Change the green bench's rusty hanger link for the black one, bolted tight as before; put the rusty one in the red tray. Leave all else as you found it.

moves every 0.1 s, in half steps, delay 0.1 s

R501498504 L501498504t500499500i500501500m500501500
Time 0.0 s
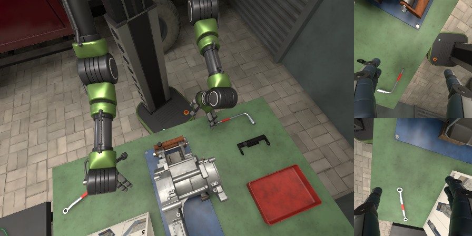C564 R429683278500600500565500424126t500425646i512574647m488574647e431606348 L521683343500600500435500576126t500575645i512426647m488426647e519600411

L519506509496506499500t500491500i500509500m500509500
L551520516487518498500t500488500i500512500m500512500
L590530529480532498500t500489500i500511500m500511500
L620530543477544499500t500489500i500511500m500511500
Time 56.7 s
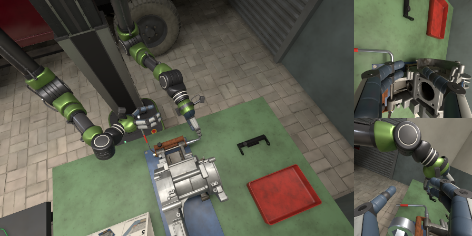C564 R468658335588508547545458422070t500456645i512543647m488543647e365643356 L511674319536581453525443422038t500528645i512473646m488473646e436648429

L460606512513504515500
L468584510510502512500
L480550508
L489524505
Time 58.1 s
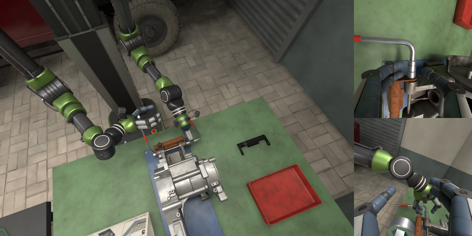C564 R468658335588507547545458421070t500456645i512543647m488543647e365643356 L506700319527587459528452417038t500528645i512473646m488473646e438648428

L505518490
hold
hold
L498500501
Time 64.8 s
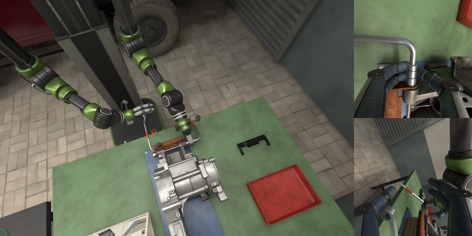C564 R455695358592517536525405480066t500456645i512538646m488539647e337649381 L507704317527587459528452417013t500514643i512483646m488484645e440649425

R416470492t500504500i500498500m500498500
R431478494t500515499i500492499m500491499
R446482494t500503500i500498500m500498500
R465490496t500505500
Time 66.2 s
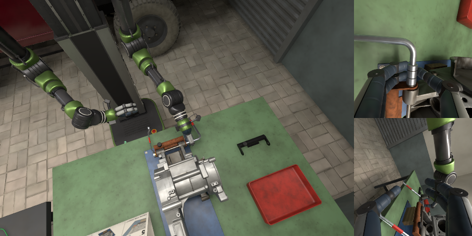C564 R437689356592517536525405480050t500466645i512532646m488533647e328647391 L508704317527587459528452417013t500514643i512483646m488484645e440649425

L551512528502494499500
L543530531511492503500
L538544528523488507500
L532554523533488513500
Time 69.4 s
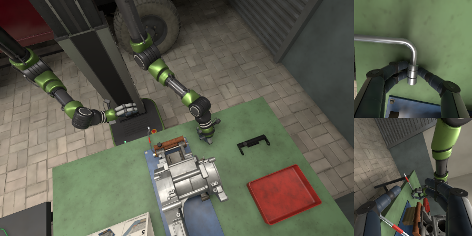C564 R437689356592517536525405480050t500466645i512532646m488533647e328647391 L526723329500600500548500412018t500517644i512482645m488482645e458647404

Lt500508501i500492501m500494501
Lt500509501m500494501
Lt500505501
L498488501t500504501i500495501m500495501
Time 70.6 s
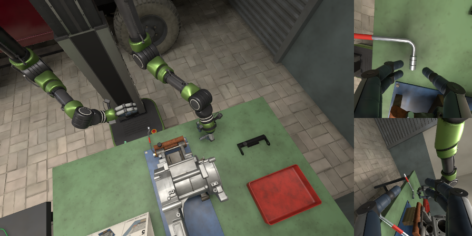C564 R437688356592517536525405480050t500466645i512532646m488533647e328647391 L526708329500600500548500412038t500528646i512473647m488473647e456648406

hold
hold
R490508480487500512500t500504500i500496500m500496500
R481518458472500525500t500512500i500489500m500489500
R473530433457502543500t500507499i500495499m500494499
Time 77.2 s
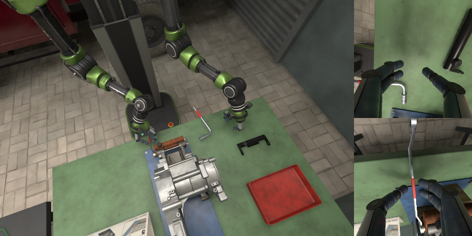C564 R452717324524590463593490536019t500482646i512518647m488518647e383649394 L561708341500600500545500411038t500528646i512473647m488473647e494648420

Rt500503500i500497500m500497500
Rt500505498i500496499m500497499
Rt500510496i500492497m500492497
Rt500501500i500499500m500499500
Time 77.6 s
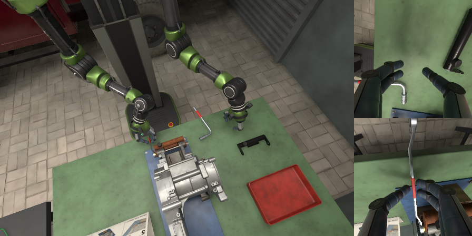C564 R452717324524590463593490536010t500487644i512513646m488514646e383649394 L561708341500600500545500411038t500528646i512473647m488473647e494648420

Rt500507497i500494498m500494498
Rt500515492i500487494m500488495
Rt500522487i500481491m500482492
hold
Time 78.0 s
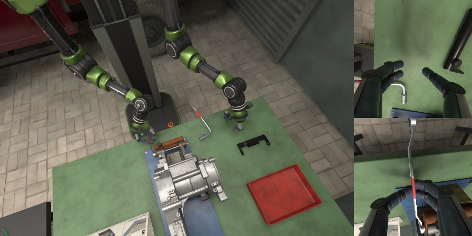C564 R452717324524590463593490536000t500492642i512510645m488510644e383649394 L561708341500600500545500411038t500528646i512473647m488473647e494648420

Rt500519489i500482491m500483492
hold
hold
R499494503504500501500
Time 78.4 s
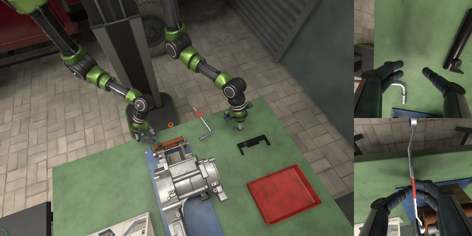C564 R452717323524590463593490536000t500493642i512509645m488509644e383649394 L561708341500600500545500411038t500528646i512473647m488473647e494648420

R497490505509500503500
R497486505514500504500
R495486506514502504500
R494488502513508500500
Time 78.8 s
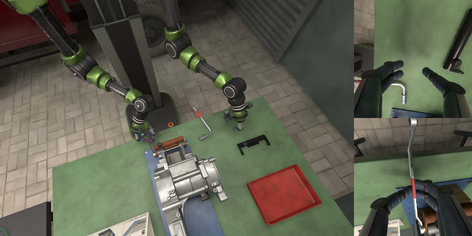C564 R452715324522592468593490535000t500493642i512509645m488509644e384649394 L561708341500600500545500411038t500528646i512473647m488473647e494648420

R490492501510518497500
R492496500506526498500
R494498500502530499500
R498498501505526490500
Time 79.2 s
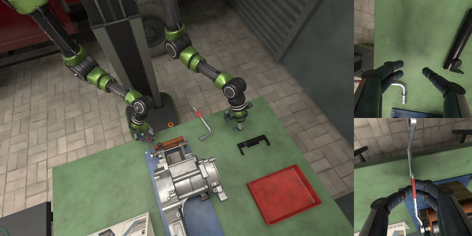C564 R451714324520594471596488525000t500493642i512509645m488509644e385649393 L561708341500600500545500411038t500528646i512473647m488473647e494648420

R498498501509520481500
R498498501507518487500
R498498501503518501500
R498498501502514499500
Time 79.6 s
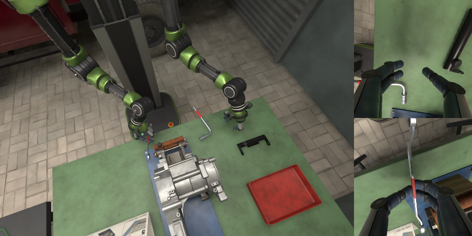C564 R451714324522593472597481512000t500493642i512509645m488509644e385649392 L561708341500600500545500411038t500528646i512473647m488473647e494648420

R498498501505508490500
R496498501505504490500
R497498503501502497500
R494498500495496506500
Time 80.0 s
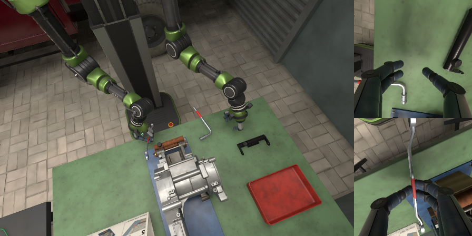C564 R451714324523593472597478507000t500493642i512509645m488509644e386649392 L561708341500600500545500411038t500528646i512473647m488473647e494648420

R487498498494488508500
R480498496492478509500
R475498495495472510500
R480498496494478508500t500518490i500482491m500482491
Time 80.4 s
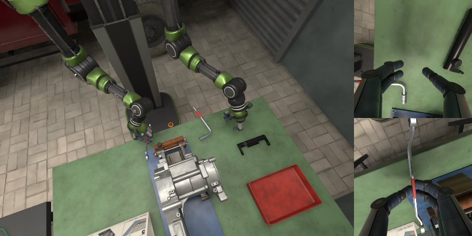C564 R449714323521593471597483515000t500493642i512509645m488509644e385649392 L561708341500600500545500411038t500528646i512473647m488473647e494648420

hold
R496498499498496501500
hold
hold
hold
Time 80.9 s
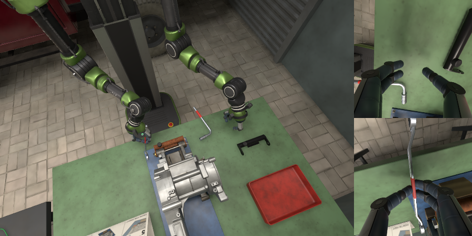C564 R447714323521593471596485522000t500493642i512509645m488509644e383649394 L561708341500600500545500411038t500528646i512473647m488473647e494648420

hold
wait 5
R484474503508492506500
R472448504515482514500
R463422507522472523500
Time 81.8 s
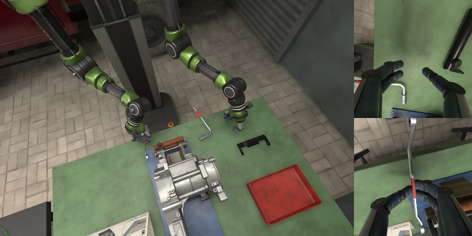C564 R446713323520594473596486524000t500493642i512509645m488509644e383649394 L561708341500600500545500411038t500528646i512473647m488473647e494648420

R462412512523462526500
R466416513521454527500
R471428513516450524500
R477444513509446522500
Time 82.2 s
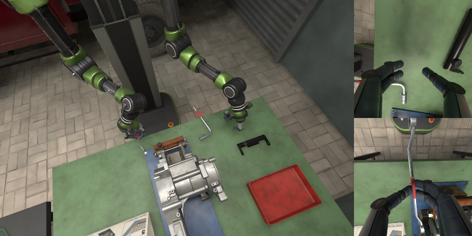C564 R440699325510599489590496544000t500493642i512509645m488509644e383649393 L561708341500600500545500411038t500528646i512473647m488473647e494648420

R482456516502446520500
R489470518494444521500
R494480521488446521500
R500492521481446519500
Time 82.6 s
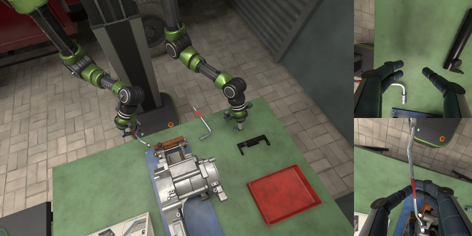C564 R437692327501600492572505569000t500493642i512509645m488509644e381649395 L561708341500600500545500411038t500528646i512473647m488473647e494648420

R503500518476450516500t500518491
R503512516469452516500
R504520513466454513500
R503528510461454510500
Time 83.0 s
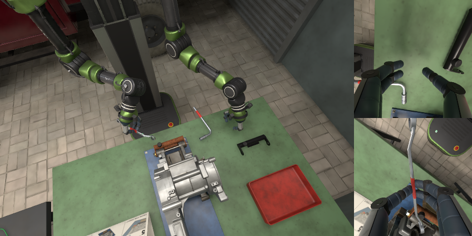C564 R438693330495597477548523585000t500493642i512509645m488509644e375649399 L561708341500600500545500411038t500528646i512473647m488473647e494648420

R503532503461456508500
R501538497460456506500
R501540491460456506500
R502544487459456504500
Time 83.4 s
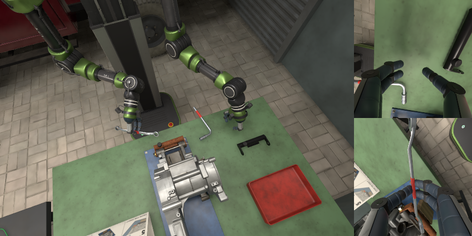C564 R439698329499589455524544586000t500493642i512509645m488509644e365648403 L561708341500600500545500411038t500528646i512473647m488473647e494648420

R503548482459456504500
R504550478462454505500
R504552478464454507500
R504548478469454508500
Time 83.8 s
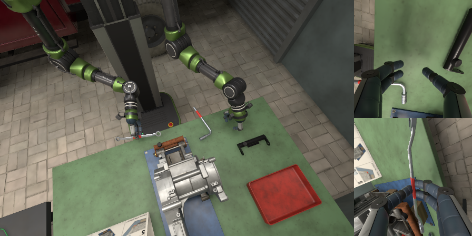C564 R440706325510577437501564577000t500493642i512509645m488509644e359647405 L561708341500600500545500411038t500528646i512473647m488473647e494648420

R502546480475460508500
R500542487483470507500
R500538492489480505500
R499534498
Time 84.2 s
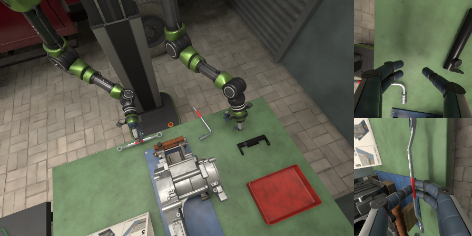C564 R441713322521568430482573566000t500493642i512509645m488509644e358646407 L561708341500600500545500411038t500528646i512473647m488473647e494648420

R499532498
R498528501
R498520501
R499516503
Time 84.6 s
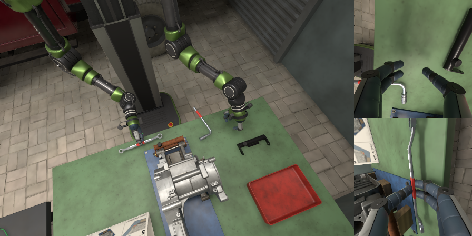C564 R441719321523567429479574564000t500493642i512509645m488509644e361647407 L561708341500600500545500411038t500528646i512473647m488473647e494648420

R499512503
hold
hold
R498502501
hold
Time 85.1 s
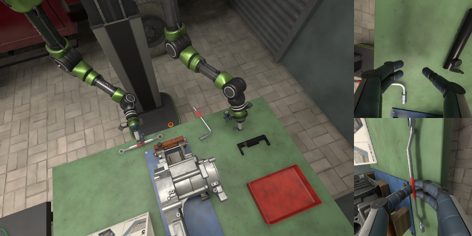C564 R441721321523567430479574564000t500493642i512509644m488509644e362647406 L561708341500600500545500411038t500528646i512473647m488473647e494648420

hold
Rt500514493i500486493m500486493
R499498503t500505498i500495498m500495498
R497496505t500499500i500501500m500501500
hold
R496494508t500499500i500502500m500502500
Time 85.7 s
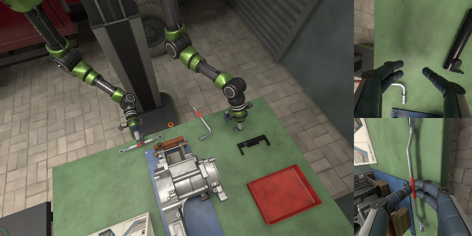C564 R441721322523567430479574564001t500491643i512509645m488510645e362647406 L561708341500600500545500411038t500528646i512473647m488473647e494648420

R496494508t500498500i500502500m500503500
R495496510i500502500
R495498512m500501499
R495498512
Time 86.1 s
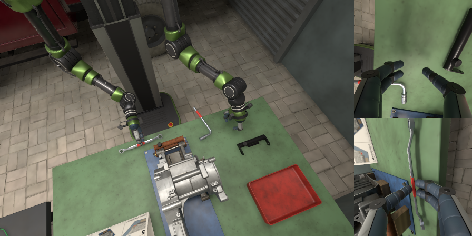C564 R440720323523567430479574564007t500489643i512512645m488513645e361647406 L561708341500600500545500411038t500528646i512473647m488473647e494648420

R496498514
R495498516
R493498519
R492496521t500497501i500502500m500502501
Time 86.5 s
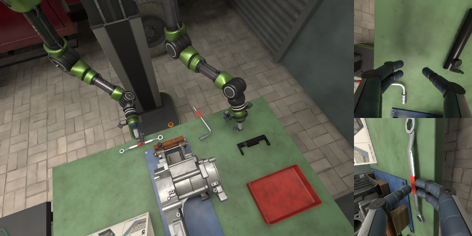C564 R440720325523567430479574564007t500489643i512513645m488513644e359647406 L561708341500600500545500411038t500528646i512473647m488473647e494648420

R491492524t500495502i500503501m500503502
R491478526t500494502i500504501m500503502
R491462526m500503501
R493440519
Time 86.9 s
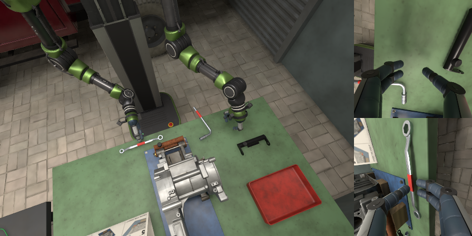C564 R438719328522567429479574564014t500484644i512515646m488515646e356646406 L561708341500600500545500411038t500528646i512473647m488473647e494648420

R494430514
R496442508t500499501
hold
hold
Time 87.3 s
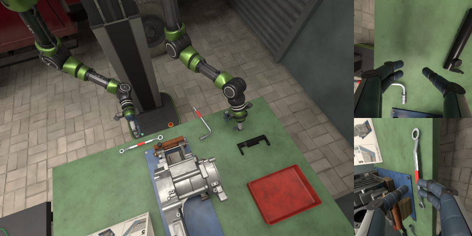C564 R437709331523567430479574564018t500482645i512517646m488517646e349644407 L561708341500600500545500411038t500528646i512473647m488473647e494648420

R500498500
hold
hold
R494490495509516495500t500492500i500509501m500508501 L494498500500516492500t500497499i500502499m500502499
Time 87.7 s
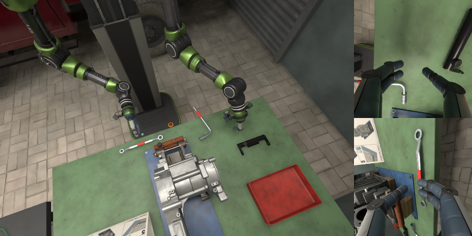C564 R438707331523567430479574564019t500482646i512517646m488517646e349644407 L561708341500600500545500411038t500528646i512473647m488473647e494648420

R491482490518536490500t500483500i500517501m500517501 L488498495499534482500t500488497i500509498m500509498
R488472483531556484500t500476499i500524500m500524500 L481500491499554469500t500497500i500502500m500502500
R486468481538568482500t500474500i500527500m500527500 L477500488497566463500t500488496i500510498m500510498
R486464481545574482500t500473500i500528500m500528500 L475500487498572459500t500503501i500499501m500499501
